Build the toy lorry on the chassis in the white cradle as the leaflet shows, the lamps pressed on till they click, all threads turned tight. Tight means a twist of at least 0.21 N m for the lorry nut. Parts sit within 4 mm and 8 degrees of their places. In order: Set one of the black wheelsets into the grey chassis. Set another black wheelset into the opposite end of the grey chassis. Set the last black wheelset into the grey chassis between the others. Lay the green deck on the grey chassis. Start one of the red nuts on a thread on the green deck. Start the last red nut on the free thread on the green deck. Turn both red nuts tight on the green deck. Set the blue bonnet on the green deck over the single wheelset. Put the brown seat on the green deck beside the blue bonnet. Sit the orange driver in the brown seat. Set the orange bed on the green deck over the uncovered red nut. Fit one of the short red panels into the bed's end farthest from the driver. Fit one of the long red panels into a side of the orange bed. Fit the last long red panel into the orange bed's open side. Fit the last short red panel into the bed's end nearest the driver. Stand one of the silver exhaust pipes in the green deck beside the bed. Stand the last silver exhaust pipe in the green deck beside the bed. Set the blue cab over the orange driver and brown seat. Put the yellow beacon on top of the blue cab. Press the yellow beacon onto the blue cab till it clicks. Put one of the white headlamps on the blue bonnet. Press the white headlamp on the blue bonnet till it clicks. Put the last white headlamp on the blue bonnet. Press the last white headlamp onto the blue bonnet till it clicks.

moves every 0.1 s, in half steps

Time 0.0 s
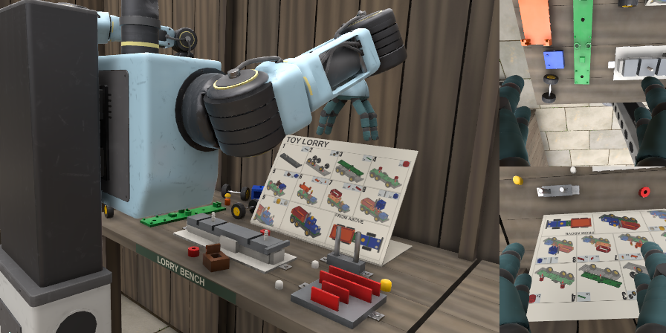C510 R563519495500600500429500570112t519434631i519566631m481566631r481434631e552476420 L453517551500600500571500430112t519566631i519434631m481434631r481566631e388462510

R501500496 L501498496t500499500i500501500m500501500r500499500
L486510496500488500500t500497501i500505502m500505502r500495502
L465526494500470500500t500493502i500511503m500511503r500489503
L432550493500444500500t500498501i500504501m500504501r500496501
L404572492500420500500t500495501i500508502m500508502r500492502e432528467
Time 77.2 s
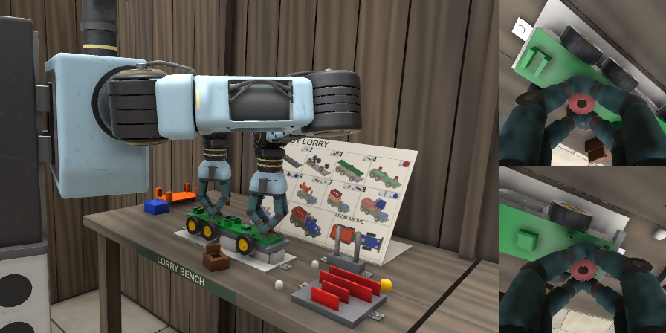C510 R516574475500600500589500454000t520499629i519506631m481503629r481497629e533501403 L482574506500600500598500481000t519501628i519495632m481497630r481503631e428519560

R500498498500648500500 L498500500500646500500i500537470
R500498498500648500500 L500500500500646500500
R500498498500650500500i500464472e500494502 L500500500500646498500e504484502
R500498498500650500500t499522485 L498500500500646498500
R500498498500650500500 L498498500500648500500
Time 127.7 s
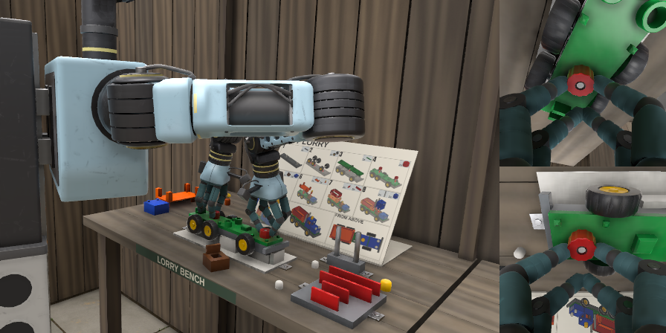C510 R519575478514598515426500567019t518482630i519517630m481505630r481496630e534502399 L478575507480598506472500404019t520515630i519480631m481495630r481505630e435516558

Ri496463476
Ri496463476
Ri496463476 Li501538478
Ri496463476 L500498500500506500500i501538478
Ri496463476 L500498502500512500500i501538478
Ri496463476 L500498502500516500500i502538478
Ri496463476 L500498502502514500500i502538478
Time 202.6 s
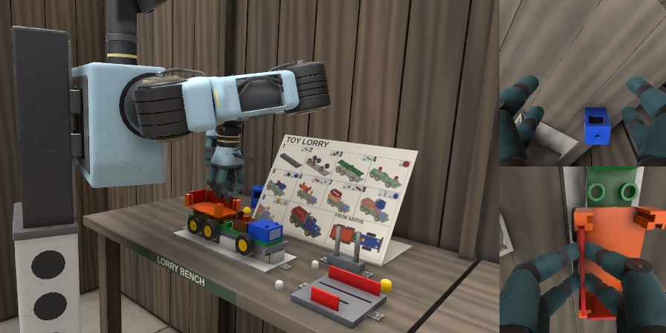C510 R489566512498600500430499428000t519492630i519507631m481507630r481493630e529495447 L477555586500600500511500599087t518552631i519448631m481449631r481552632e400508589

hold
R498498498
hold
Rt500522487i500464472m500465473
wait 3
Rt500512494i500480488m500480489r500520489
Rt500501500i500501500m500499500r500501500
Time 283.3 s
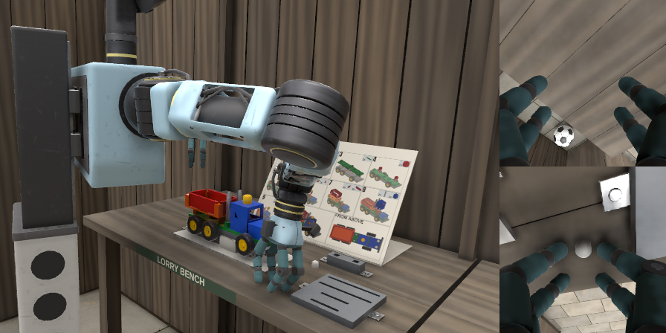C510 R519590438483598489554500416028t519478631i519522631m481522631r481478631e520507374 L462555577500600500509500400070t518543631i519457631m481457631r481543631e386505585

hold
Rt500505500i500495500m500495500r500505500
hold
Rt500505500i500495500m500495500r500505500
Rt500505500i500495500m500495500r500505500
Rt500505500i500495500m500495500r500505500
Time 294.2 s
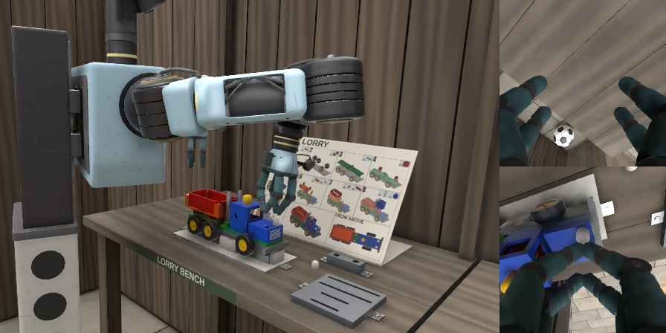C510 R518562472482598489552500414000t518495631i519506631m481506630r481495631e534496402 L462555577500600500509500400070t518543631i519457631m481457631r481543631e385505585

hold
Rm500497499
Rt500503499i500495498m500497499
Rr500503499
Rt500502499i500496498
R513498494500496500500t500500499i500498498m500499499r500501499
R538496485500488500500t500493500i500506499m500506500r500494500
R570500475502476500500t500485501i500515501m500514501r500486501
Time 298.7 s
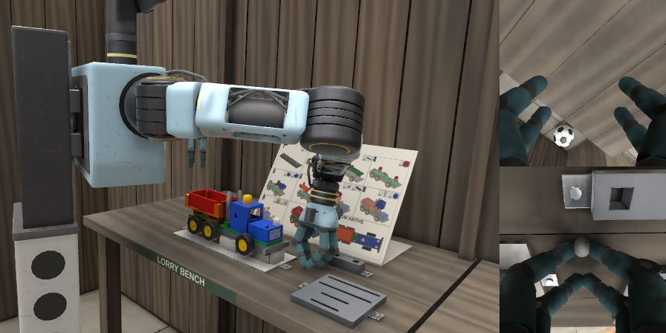C510 R542590464486598484574500433011t518486631i519513631m481506630r481494630e535507403 L462555577500600500509500400070t518543631i519457631m481457631r481543631e385505585

R500498500t500508497i500487495m500491496r500509496
R500486500t500505498i500491497m500495498r500505498
R498466500t500504499i500493498m500496499r500504499
R496442498
R490424497
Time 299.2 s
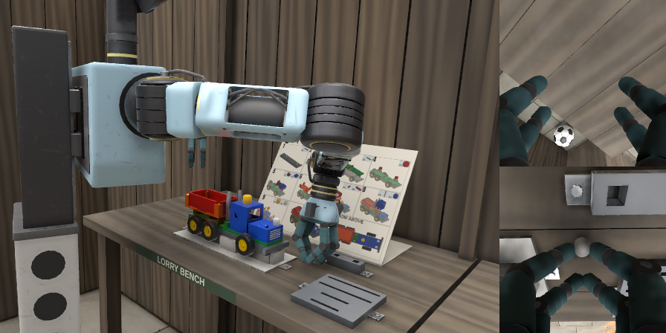C510 R542586464486598484574500433011t518486631i519513631m481506631r481494631e535506402 L462555577500600500509500400070t518543631i519457631m481457631r481543631e385505585

R480410499i500491497m500495498r500505498
R464402499500502502500t500506498i500490496m500494497r500507497e492458481
R439400502i500489495m500492496r500508496
R409408503500504502500t500508497i500488495m500491496r500509496
R385424502t500509497i500487495m500490495r500510495
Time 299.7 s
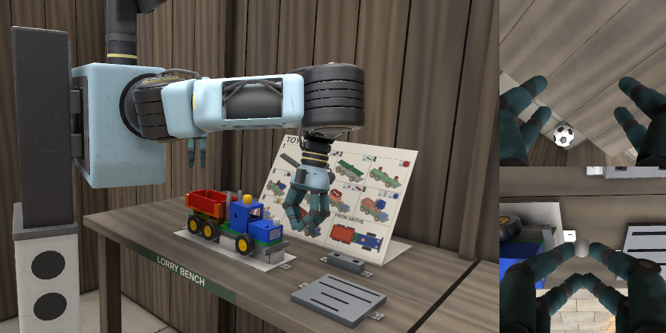C510 R533567465486598485573500432011t518486631i519513631m481506630r481494630e533498398 L462555577500600500509500400070t518543631i519457631m481457631r481543631e385506585

R375444502500504500500t500510496i500486494m500489494r500511494
R389474500
R419508500m500489495r500511495
R452526500t500509497
R476524499t500507497i500487495m500491496r500509496
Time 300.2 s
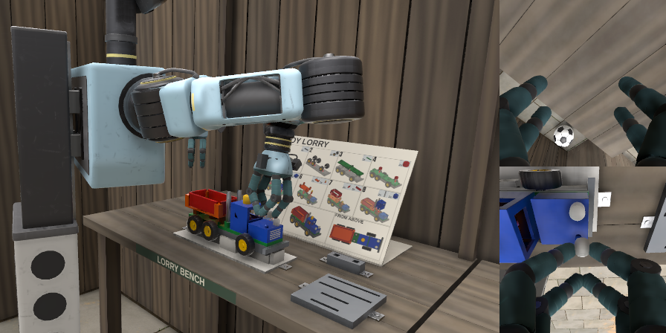C510 R514562465487598485572499431010t518486631i519513631m481506630r481494630e533496398 L461555577500600500509500400070t518543631i519457631m481457631r481543631e386506585

Rt500505498i500492497m500495498r500505498
Rt500504499i500493498m500496499r500504499
hold
Rm500496498
Rr500505498
R501504496
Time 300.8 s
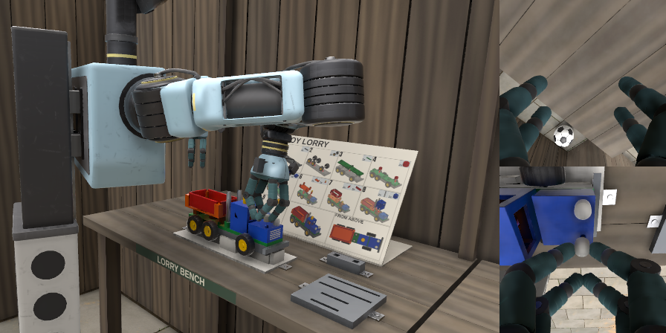C510 R513564465486598485572500431011t518486631i519513632m481506631r481494631e533497399 L462555577500600500509500400070t518543631i519457631m481457631r481543631e386506585

R499508496
R499512496
R499512496
R498512498
R498512498
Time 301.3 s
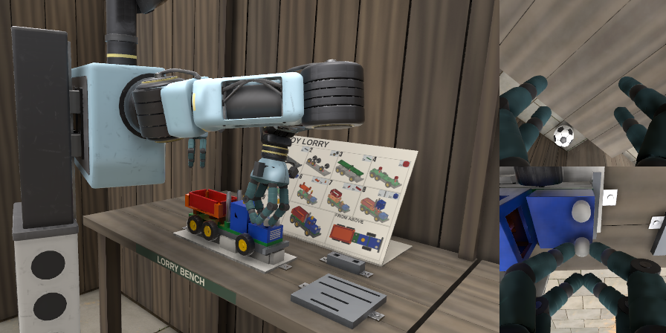C510 R513566465486598485572500431011t518486631i519513632m481507630r481494631e533498399 L462555577500600500509500400070t518543631i519457631m481457631r481543631e386506585

R498512500
R500512498
R500508498
hold
R498500498t500506498i500491496m500494497r500506497
Rm500493497
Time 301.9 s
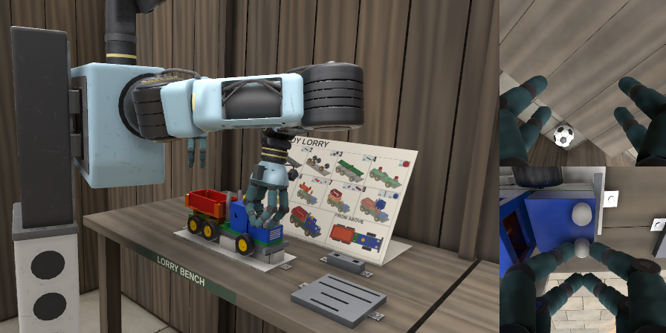C510 R513568465486598485572500431011t518486631i519513631m481506630r481494631e533499399 L462555577500600500509500400070t518543631i519457631m481457631r481543631e386506585

hold
Rr500506497
hold
R500500498
Rt500504499i500494498m500496498r500504498
Rt500501500i500499500m500499500r500501500
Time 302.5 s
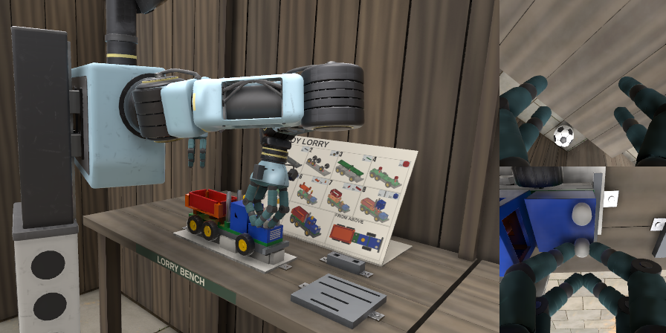C510 R513568465486598485572500431012t518486631i519513631m481507630r481494631e533499399 L462555577500600500509500400070t518543631i519457631m481457631r481543631e386506585

R498498498t500498500i500502500m500502500r500498500
Rt500496500i500504500m500504500r500496500
Rt500493500i500506500m500509500r500491500
Ri500506500m500511500r500489500
Rt500499500i500503500
hold
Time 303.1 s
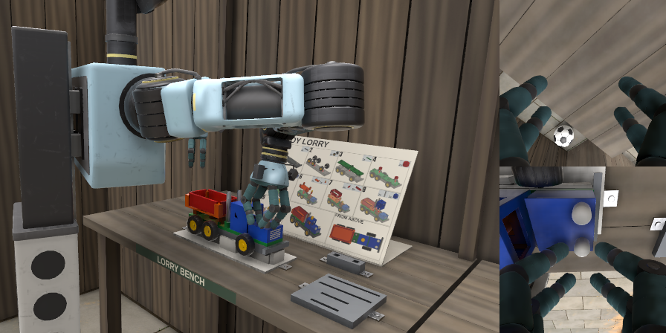C510 R513567465486598485572500431025t518479631i519520631m481517631r481483631e533499399 L462555577500600500509500400070t518543631i519457631m481457631r481543631e386506585

hold
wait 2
R500498498
R500492498
R500478500
R498466500
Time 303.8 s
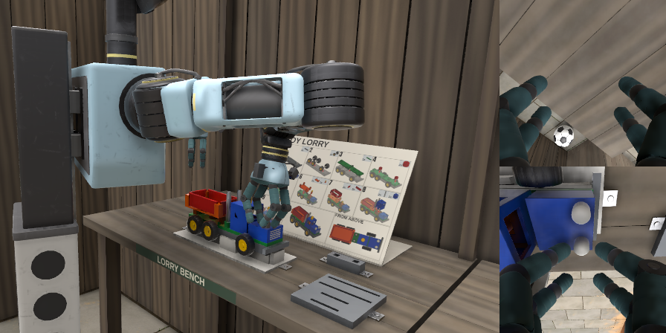C510 R513566465486598485572500431023t518481631i519520631m481519631r481481631e533498399 L462555577500600500509500400070t518543631i519457631m481457631r481543631e386506585

R498472500
hold
R498494498500500502500
hold
hold
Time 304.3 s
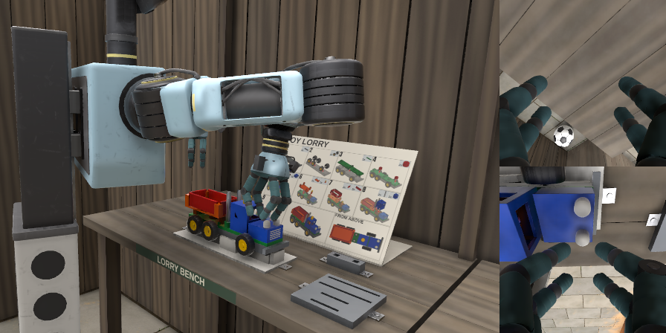C510 R513563465485598485572500431023t518481631i519520631m481519631r481481631e533497398 L462555577500600500509500400070t518543631i519457631m481457631r481543631e386506585

Rt500503500i500497500m500499501r500501501
Rt500506500i500494500m500496501r500504501
Rm500496500r500504500
Rt500506500i500494500m500494500r500506500
Rt500506500i500494500m500494500r500506500
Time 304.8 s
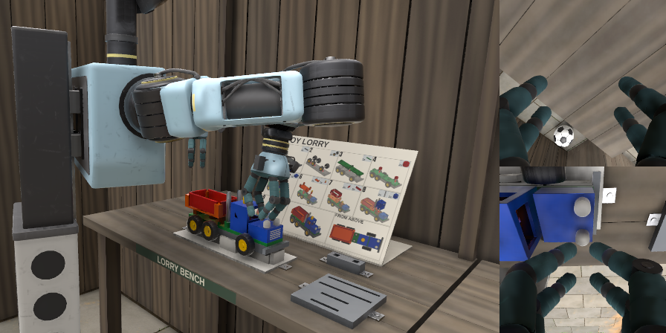C510 R513563465485598485572501431010t518488631i519514631m481514631r481486631e533497398 L462555577500600500509500400070t518543631i519457631m481457631r481543631e386506585

Rt500506500i500494500m500495500r500505500
Rt500506500i500494500m500495500r500506500
Rt500505500i500494500m500494500r500506500
Ri500495500r500506500
R500506498t500502499i500497499m500498499r500502499
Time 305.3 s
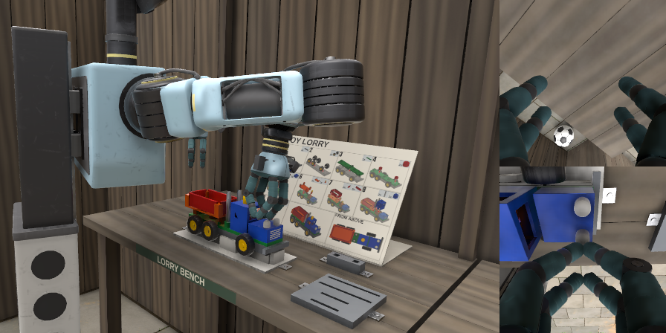C510 R513563465485598485572500431000t518494632i519507632m481508632r481493632e533497398 L462555577500600500509500400070t518543631i519457631m481457631r481543631e386506585

R500512498t500505498i500492497m500494498r500506498
R500516498i500493497
R498514498i500493497r500505498
R498512498t500506498i500491496m500493497r500507497
R498512498t500508497i500490495m500492496r500508496
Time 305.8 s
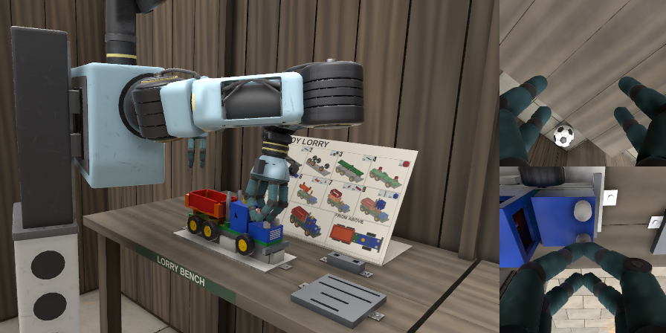C510 R513565465485598486572501431000t518495632i519507632m481506631r481494631e533498399 L461555577500600500509500400070t518543631i519457631m481457631r481543631e386505585

R498516498i500489495
R499518496
R501520496
R501522496
R501524496
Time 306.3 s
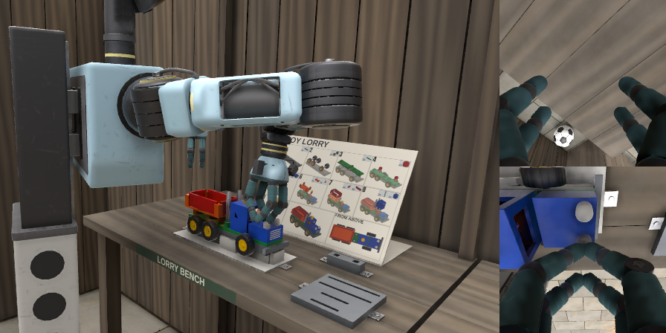C510 R513565465486598486572500431000t518496631i519508632m481506631r481494631e533498399 L461555577500600500509500400070t518543631i519457631m481457631r481543631e386505585

hold
hold
R501508494
R501494494
R501478494
R501468496
